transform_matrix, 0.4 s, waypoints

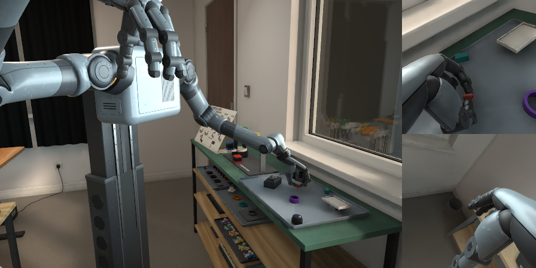R 456 -441 521, 0 0 -100, 98 -18 0, 96, tips 17 -13 122, 29 106 123, 6 107 125, -18 107 121. L 518 424 25, 11 -36 -93, -87 -49 9, 0, tips 16 -33 107, 25 -55 109, 6 -44 67, -13 -40 60. Base. Camera 738 -767 515, -49 84 -21, 87 50 -2
right matrix: 0.179 0.984 0.004 0.456 0.984 -0.179 0.003 -0.441 0.004 0.003 -1.000 0.521; gripper: 0.096; thumb: 0.017 -0.013 0.122; index: 0.029 0.106 0.123; middle: 0.006 0.107 0.125; ring: -0.018 0.107 0.121
left matrix: 0.488 -0.866 0.107 0.518 -0.795 -0.492 -0.355 0.424 0.360 0.088 -0.929 0.025; gripper: 0.000; thumb: 0.016 -0.033 0.107; index: 0.025 -0.055 0.109; middle: 0.006 -0.044 0.067; ring: -0.013 -0.040 0.060
base: 0.000 0.000 0.000

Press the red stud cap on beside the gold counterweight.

right index: 0.029 0.106 0.124
left matrix: 0.487 -0.867 0.107 0.518 -0.795 -0.491 -0.356 0.424 0.361 0.088 -0.928 0.027; thumb: 0.019 -0.039 0.105; index: 0.024 -0.049 0.105; middle: 0.006 -0.045 0.064; ring: -0.013 -0.041 0.057
